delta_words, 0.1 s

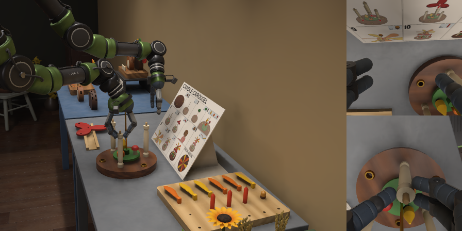R -172 522 1329, -1 100 0, -100 -1 0, 18, tips 0 -18 144, 12 17 145, -12 18 146. L -52 497 1581, 0 100 -3, 20 -3 -98, 75, tips 0 47 145, 12 -46 147, -12 -45 147. Base. Camera 685, 1 32 95, 100 -3 0

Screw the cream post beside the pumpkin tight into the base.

R right 1 down 1 away 1 tipaway 1 ccw 29 close 1t500502500i500500501m500498500 L right 0 open 1t500501500 B500500500
